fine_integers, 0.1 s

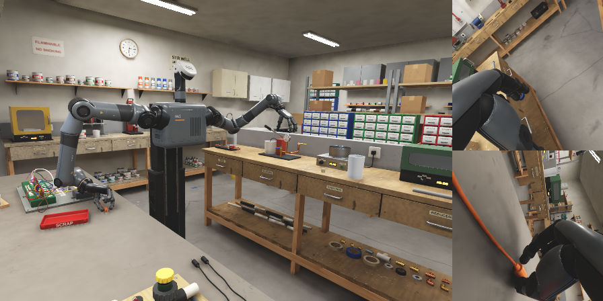R 98 -446 18, 69 -6 -73, 29 94 19, 9, tips 17 29 123, 25 64 125, 6 44 75, -13 41 67. L 333 635 358, 0 0 -100, -100 0 0, 96, tips 17 13 122, 29 -106 123, 6 -107 125, -18 -107 121. Base. Camera 1331 -829 503, -72 67 -17, 68 73 2
9822,-44645,1836,4425,23438,939,896,1652,2852,12329,2507,6418,12460,560,4377,7466,-1313,4051,6652,33256,63517,35787,22211,-22215,0,9600,1684,1264,12196,2906,-10597,12349,560,-10689,12460,-1799,-10703,12099,0,0,0

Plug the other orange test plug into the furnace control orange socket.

9805,-44645,1810,4427,23439,948,919,1697,2791,12345,2493,6476,12502,560,4397,7486,-1323,4018,6632,33235,63555,35787,22211,-22215,4,9600,1684,1264,12196,2906,-10597,12349,560,-10689,12459,-1799,-10703,12099,1,0,1
